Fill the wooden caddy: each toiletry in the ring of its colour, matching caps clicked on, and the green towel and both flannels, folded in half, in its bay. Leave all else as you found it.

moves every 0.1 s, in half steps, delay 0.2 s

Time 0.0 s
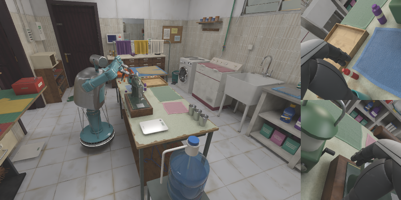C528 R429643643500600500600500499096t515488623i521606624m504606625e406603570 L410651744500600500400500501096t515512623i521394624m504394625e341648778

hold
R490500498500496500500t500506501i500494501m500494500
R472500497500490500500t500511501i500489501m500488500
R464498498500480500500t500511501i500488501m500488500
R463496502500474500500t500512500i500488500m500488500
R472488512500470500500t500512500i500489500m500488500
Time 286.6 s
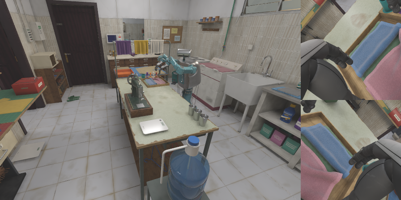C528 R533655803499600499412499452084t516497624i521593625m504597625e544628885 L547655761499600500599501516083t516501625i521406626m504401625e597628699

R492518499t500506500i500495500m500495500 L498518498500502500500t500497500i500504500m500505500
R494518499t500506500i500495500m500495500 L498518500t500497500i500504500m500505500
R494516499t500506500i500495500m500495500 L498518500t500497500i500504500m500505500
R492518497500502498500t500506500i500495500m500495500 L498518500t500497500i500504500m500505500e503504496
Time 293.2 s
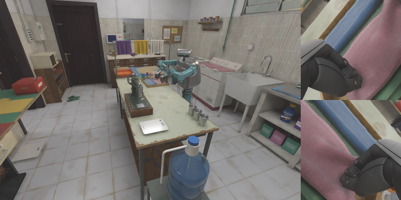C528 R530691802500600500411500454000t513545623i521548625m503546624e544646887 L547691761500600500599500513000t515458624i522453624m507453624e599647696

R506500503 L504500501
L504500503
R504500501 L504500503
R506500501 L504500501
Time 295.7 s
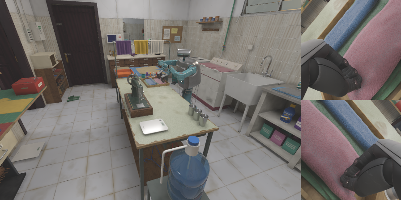C528 R537690804500600500411500454000t513545623i521548625m503546624e544647888 L550690762500600500599500513000t515458624i522453624m507453624e599647696

hold
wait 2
R500494500 L500494500
R500488500 L500488500
R502482500 L500482500
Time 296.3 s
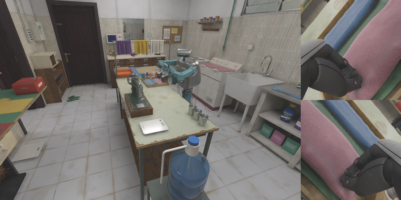C528 R537690804500600500411500454000t513545623i521548625m503546624e544647888 L550690762500600500599500513000t515458624i522453624m507453624e599647696

R502478500 L500476500
R500474500 L500474500t504473487
R500474500 L500476500
R500482500 L500482500
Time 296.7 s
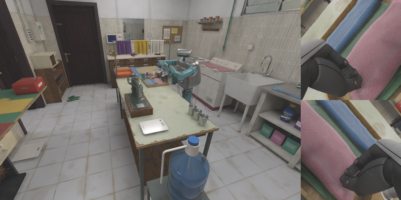C528 R537686804500600500411500454000t513545623i521548625m503546624e544644888 L550686762500600500599500513000t515459624i522453624m507453624e599645696

R500488500t505518492i498487493m502497497 L500488500t503477490i498512494m497504497
hold
Rt505521491i498485493m502496497 L500498500t503476489i499513493
Rt503517493i497487494m501496498 Lt504484493i502510495m500502498
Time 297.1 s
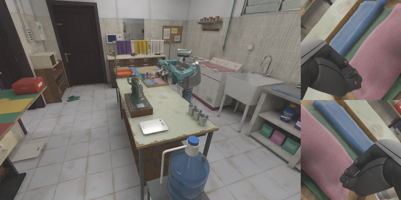C528 R537682804500600500411500454000t513545623i522548625m503546624e544643887 L550683762500600500599500513000t514458624i521452625m507453624e599643696

Rt502508496i499492496m500499499 Lt503493497i504504498m500499500
Rt501499499i501496498m499501500 Lt502500499i504500500m500497501
Rt501497500i501498500m499502501 Li501500500 B499500500
B498500500
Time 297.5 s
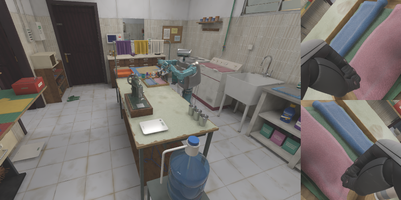C528 R537682804500600500411500454000t514545623i522551625m504548624e544643887 L550682762500600500599500513000t514457623i521450625m504451624e599643696

Rt500499500i500499500 B496500500
B494500500
Lm500501501 B493500500
B492500500
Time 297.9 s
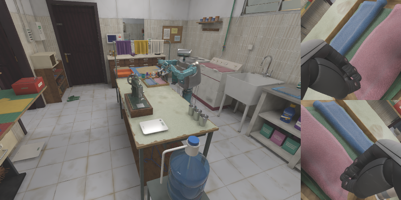C528 R538682804500600500411500454000t514542623i522551626m503550625e545643888 L551682762500600500599500513000t514459623i522449625m504449625e600643696

Lm500501500 B491500500
Ri500499500 B491500500
Rm501499500 B491500500
Ri499498499 Li500501500 B490500500
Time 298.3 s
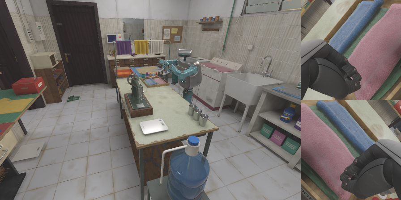C528 R541682806500600500411500454000t514542623i522551626m503550625e548643889 L554682763500600500599500513000t514459623i522449625m504450626e603643697

Rt501501500m501499499 Lt501498500m500501500 B490500500
B491500500
B492500500
Li500502499 B492500500
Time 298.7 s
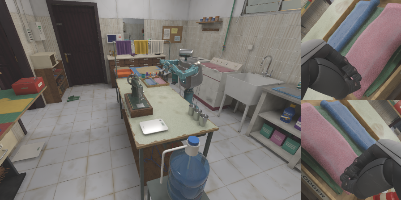C528 R546682807500600500411500454000t514542623i522550625m504549625e552643890 L559682765500600500599500513000t514459623i522449625m504450625e607643699

B493500500
B495500500
Lt501497499 B497500500
hold
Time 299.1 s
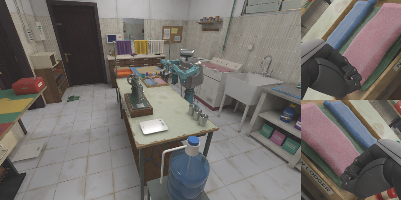C528 R549682808500600500411500454000t514542623i522551625m504550625e556643891 L562682766500600500599500513000t514459623i522450625m504450625e610643700

hold
hold
Li499502500
hold
hold
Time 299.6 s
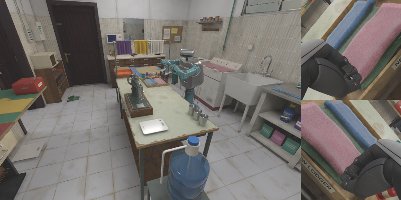C528 R550682808500600500411500454000t514542623i522551625m504550625e556643891 L562682766500600500599500513000t514459623i522450625m504450625e611643700

hold
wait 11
B498503500
B493513500
B487527500
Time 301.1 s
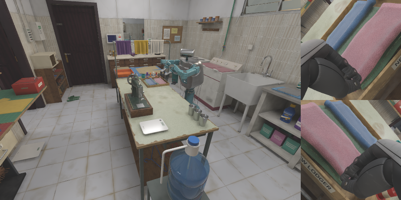C528 R550682808500600500411500454000t514542623i522551625m504550625e556643891 L563682766500600500599500513000t514459623i521450626m504450625e611643700

B481539500
B477545501
B477544501
B481537500
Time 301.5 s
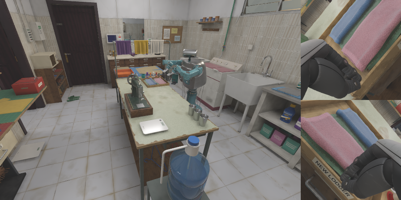C528 R560682797500600500411500454000t514542623i522551625m504550625e565643883 L573682755500600500599500513000t514459623i521450626m504450625e619643691

B487526500
B494511500
hold
hold
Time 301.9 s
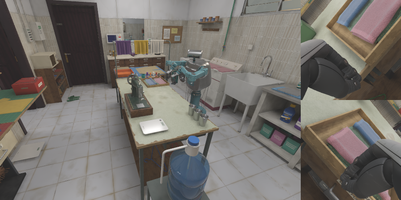C528 R572682785500600500411500454000t514542623i522551625m504550625e578643869 L585682743500600501599500513000t514459623i521450626m504450625e633643678

hold
hold
hold
hold
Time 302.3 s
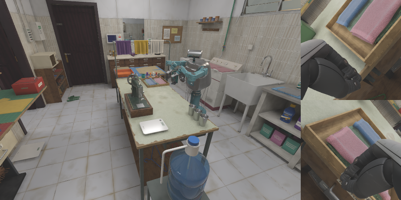C528 R571682786500600500411500454000t514542623i522551625m504550625e578643869 L584682744500600500599500513000t514459623i521450626m504450625e633643678

R500502500
R500504500
R500508500
R500510500
R500512500
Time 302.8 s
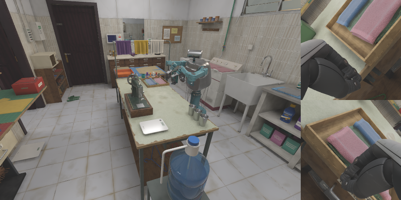C528 R571683786500600500411500454000t514542623i522551625m504550625e578643869 L584682744500600500599500513000t514459623i521450626m504450625e633643678

R500512500
R500512500
R500512500
R500512500
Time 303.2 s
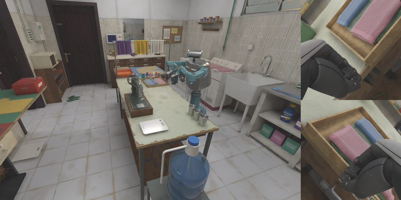C528 R571685786500600500411500454000t514542623i522551625m504550625e578644869 L584682744500600500599500513000t514459623i521450626m504450625e633643678

R498512500
R498512500
R498512500
R500512500
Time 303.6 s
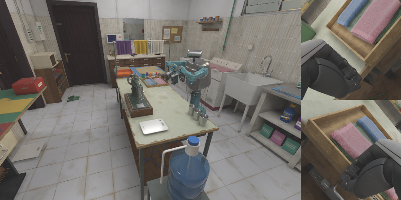C528 R571688786500600500411500454000t514542623i522551625m504550625e578646869 L584682744500600500599500513000t514459623i521450626m504450625e633643678

R500510500
R498510500
R496512499
R496512499
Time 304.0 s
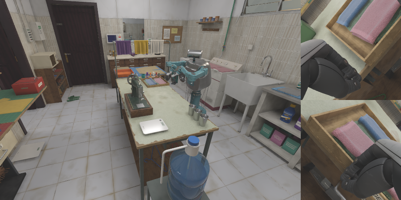C528 R571691786500600500411500454000t514542623i522551625m504550625e578648869 L584682744500600500599500513000t514459623i521450626m504450625e633643678

R496510499
R494508499
R492508499
R490506498
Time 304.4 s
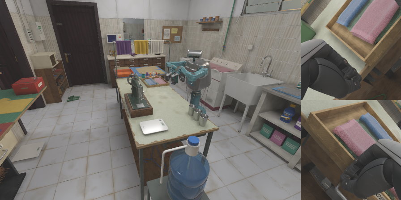C528 R570693786500600500411500454000t514542623i522551625m504550625e579649870 L584682744500600500599500513000t514459623i521450626m504450625e633643678

R490504496
R488502496
R488500498
R486500500i500498499
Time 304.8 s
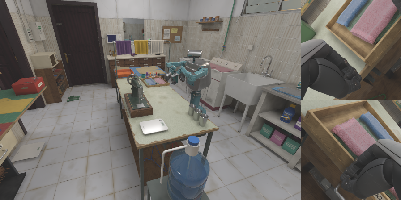C528 R568694785500600500411500454000t514542623i522551625m504549625e579649870 L584682744500600500599500513000t514459623i521450626m504450625e633643678

R484500499
R482500497m499503501
R480502497
R480502499
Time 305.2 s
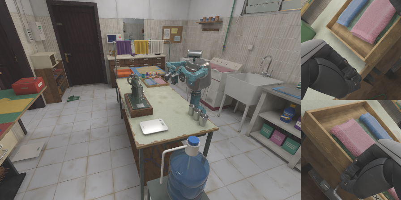C528 R567693785500600500411500453000t515540623i522550625m505545623e579649870 L585682744500600500599500513000t514459623i521450626m504450625e633643678

R478502500i499498500m499505502
R480502501
R484504501
Rt500503499
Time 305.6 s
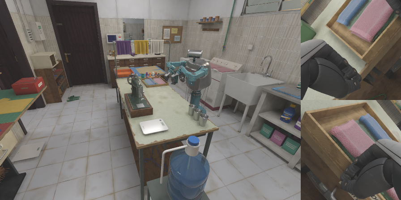C528 R564693784500600500412500453000t515540623i522551626m504544623e579649869 L584682744500600500599500513000t514459623i521450626m504450625e633643678

Rt501503499m499507503
Rt501503499i500498499
hold
hold
R488504502
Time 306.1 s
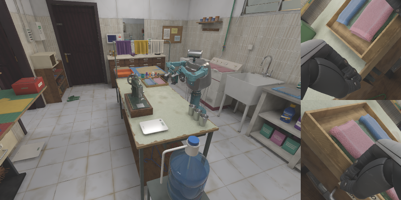C528 R564693784499600500412499453000t515539624i521550625m504543622e579649869 L585682744500600500599500513000t514459623i521450626m504450625e633643678

R484504501
R482504499t500502499
R484504499
R484504499
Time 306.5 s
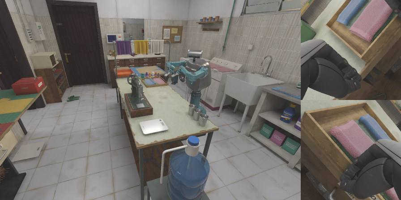C528 R563693784499600500412499453000t516539624i522550625m504543622e579649869 L585682744500600500599500513000t514459623i521450626m504450625e633643678

R484504499
Rt501503499
hold
Rm498508503
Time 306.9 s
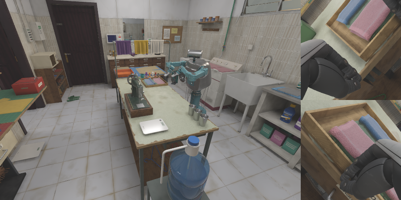C528 R561693784499600500412499453000t516539623i522550625m504543622e578649869 L585682744500600500599500513000t514459623i521450626m504450625e633643678

hold
R491504503
R501506506e501494504
R511504510
R518498511
R527488510m500503502
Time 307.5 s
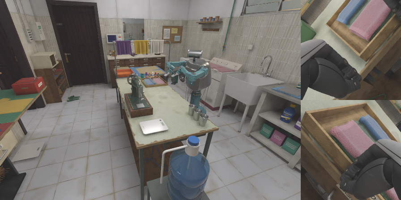C528 R562693784499600500411499453000t516540623i522550625m504545623e578649869 L584682744500600500599500513000t514459623i521450626m504450625e633643678

R529470509t501502499
R525458506
R515454505
R510456502
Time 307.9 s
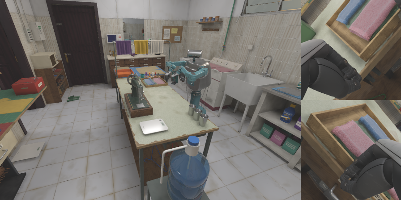C528 R567689786500600500411500454000t515540623i522550625m503550625e579647870 L584682744500600500599500513000t514459623i521450626m504450625e633643678

R506474501m501499499
hold
R500500500
R500500500
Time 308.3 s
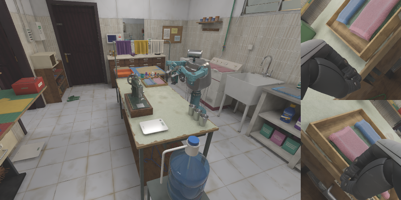C528 R569682787500600500411500454000t515540623i522550625m504549625e578643870 L584682744500600500599500513000t514459623i521450626m504450625e633643678

Rt501501500m500501501 Lt501498500i500501500
R500496500t500488503i501512503m499514504 L500496500t501511503i501487503m500487503
R500490498t500465504i503536504m499533505 L500490498t501535503i503462503m500463504
R503482496t501453500i501551499m500550500 L501482496t501549500i501450500m500452501
R503478496t501460497i498540496m501538498 L501476496t501543497i499462497m501458497
R501476496t500476496i497523495e497480495 L501476496i498474495
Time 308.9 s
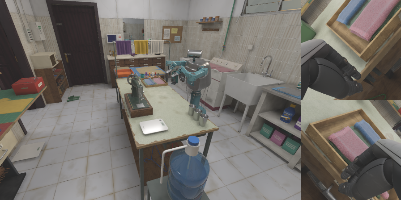C528 R570680786500600500411500454038t515519627i524573630m503571630e578642869 L584681744500600500599500513037t515479627i523428629m503427630e633642678

R500478498m500511498 L501476496t500509497i499488496m500489497
R501476496i500507498 L501476496m500496499
R503476496 L501476496
R503476496 L503476496
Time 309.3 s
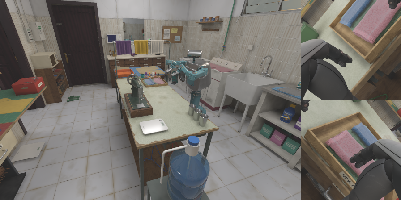C528 R570675786500600500411500454096t515487623i521604625m504604626e578638868 L584676743500600500599500513096t515512623i521398625m504394626e633639677

R503476496t500501500 L501476496
R501476496m500500499 L501476496
R501478496 L501476496
R503478496 L501476496
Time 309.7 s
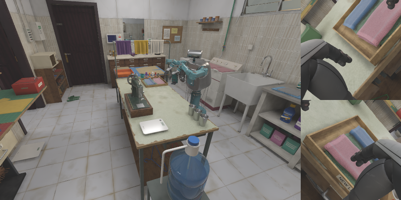C528 R570670785500600500411500454096t515488623i521605624m504606626e577636867 L585670742500600500599500513096t515512623i521399626m504393625e634637677

R503476496 L501476496
R501476496500502500500 L501476496
R503476496 L500476498
R503476496 L501476496
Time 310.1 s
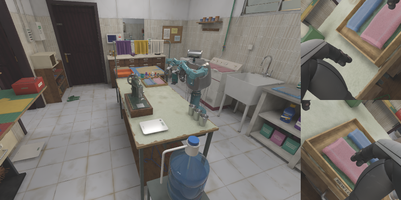C528 R571666784500600500411500454096t515488623i521605624m504606625e577634866 L585666741500600500599500513096t515512623i521399626m504393625e634635677

R501478496 L501478496e504480499
R501484496 L501482496
R500490498 L500488498
hold
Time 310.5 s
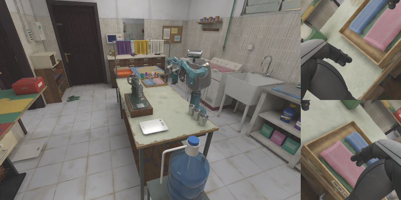C528 R571660783500600500411500455096t515488623i521605624m504606625e577630864 L585660740500600500599500513096t515512623i521399626m504393625e634631677

R500498500
hold
hold
hold
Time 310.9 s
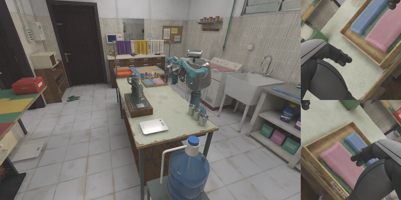C528 R571659783500600500411500455096t515488623i521605624m504606625e577630863 L585659740500600500599500513096t515512623i521399626m504393625e635630677

hold
hold
hold
hold
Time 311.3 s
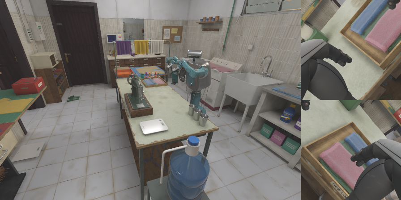C528 R571659783500600500411500455096t515488623i521605624m504606625e577630863 L585659740500600500599500513096t515512623i521399626m504393625e635630677

hold
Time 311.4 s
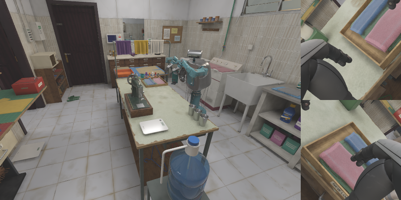C528 R571659783500600500411500455096t515488623i521605624m504606625e577630863 L585659740500600500599500513096t515512623i521399626m504393625e635630677

hold
hold
hold
hold
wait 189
done
